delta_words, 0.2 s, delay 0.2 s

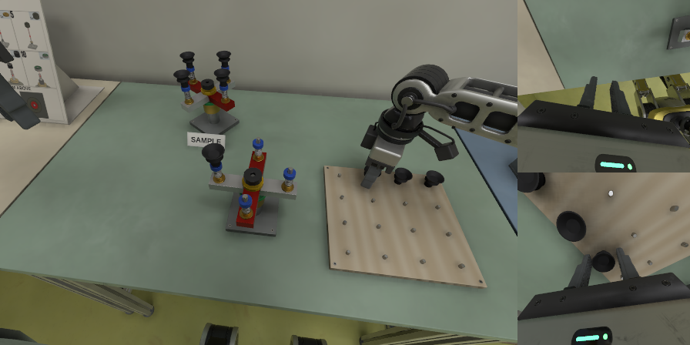R 249 415 329, 0 100 0, -51 0 -86, 45. L -313 193 253, 0 100 0, 87 0 -48, 25. Base. Camera 1244, 0 78 63, 100 0 0

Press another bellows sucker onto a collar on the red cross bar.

R right 0 tipaway 0 close 45 B500500500
